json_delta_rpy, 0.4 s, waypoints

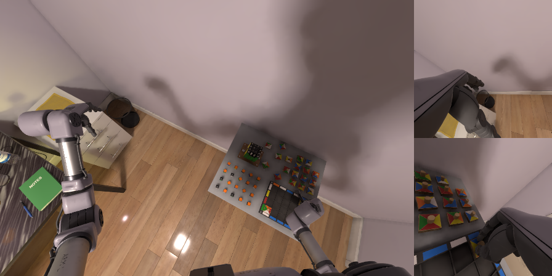R 125 -523 30, 0 -2 -100, 1 -100 2, 8, tips 15 34 124, 21 56 126, 5 57 126, -12 42 56, -28 40 51. L 593 424 338, 0 0 -100, -100 0 0, 96, tips 15 12 123, 26 -105 124, 5 -106 125, -16 -106 122, -40 -102 103. Base. Camera 215 -8 946, 36 -5 -93, -14 -99 0

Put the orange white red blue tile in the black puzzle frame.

{"right": {"position": {"x": 16.5, "y": -17.4, "z": 27.4}, "rotation": {"roll": 0.0, "pitch": 0.0, "yaw": -0.5}, "grip": 0.27, "thumb": {"thumb_x": 0.0, "thumb_y": -6.9, "thumb_z": 0.1}, "index": {"index_x": 0.9, "index_y": 9.3, "index_z": 0.0}, "middle": {"middle_x": 0.0, "middle_y": 8.2, "middle_z": 0.0}, "ring": {"ring_x": 0.1, "ring_y": -1.9, "ring_z": 8.5}, "little": {"little_x": 0.2, "little_y": -1.8, "little_z": 6.8}}, "left": {"position": {"x": 0.1, "y": 0.2, "z": -0.2}}}
